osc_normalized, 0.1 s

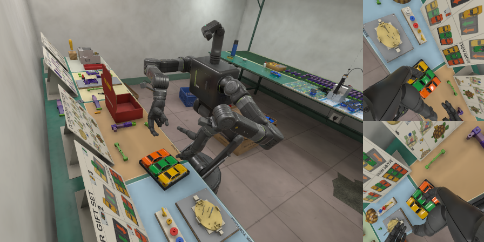R 500 256 205, -1 90 -44, 40 -40 -82, 70, tips 15 4 124, 24 89 126, 6 89 125, -10 40 66, -21 39 59. L 476 380 211, 34 -83 -44, -22 -52 82, 96, tips 15 12 123, 21 -106 124, 4 -106 125, -13 -107 122, -28 -104 102. Base. Camera 847 877 720, -50 -68 -54, -84 52 12

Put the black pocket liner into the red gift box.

[-0.001, -0.007, -0.071, 0.000, 0.000, 0.000, -0.45, 0.000, 0.000, 0.000, 0.000, 0.000, 0.000, 0.000, 0.000, 0.000, 0.000, 0.000, 0.000, 0.000, 0.000, 0.000, -0.001, -0.007, -0.074, 0.000, 0.000, 0.000, -1.00, 0.000, 0.000, 0.000, 0.000, 0.000, 0.000, 0.000, 0.000, 0.000, 0.000, 0.000, 0.000, 0.000, 0.000, 0.000, 0.000, 0.000, 0.000]
